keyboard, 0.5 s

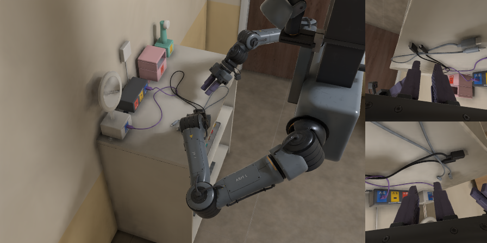R 93 1252 1383, -65 68 -35, 47 0 -88, 27. L 54 1259 1211, 4 67 74, -100 0 5, 22. Base. Camera 1345, -1 73 69, 100 1 0

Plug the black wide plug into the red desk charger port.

L> d56 f11 w29 q19
